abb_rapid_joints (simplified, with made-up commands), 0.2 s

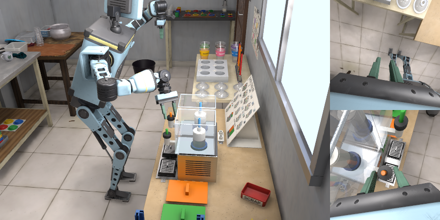R joints 113 71 -92 116 59 -96 105, 479 -456 232, 24 -45 -86, -88 -48 0, 47. L joints 143 70 -83 125 120 -111 62, 333 318 419, 0 0 -100, 0 -100 0, 25. Torso joints 435. Base. Camera 666 -1913 1109, -13 86 -50, 99 13 -3
T_ROB_R: MoveAbsJ [112.7,71.5,-92.5,116.1,59.0,-95.6,105.3], v10, fine, tool0;
T_ROB_R: g_MoveTo 47.4;
T_ROB_L: MoveAbsJ [142.6,69.8,-82.9,125.4,119.8,-111.1,61.7], v10, fine, tool0;
T_ROB_L: g_MoveTo 25.3;
Set_torso [435.1];
Set_base [0.0,0.0,0.0];

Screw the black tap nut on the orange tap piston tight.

T_ROB_R: MoveAbsJ [112.0,77.5,-91.7,120.0,57.9,-86.3,89.1], v150, fine, tool0;
T_ROB_L: MoveAbsJ [142.7,69.8,-82.8,125.6,120.0,-111.1,62.0], v10, fine, tool0;
Set_base [0.0,0.1,0.0];
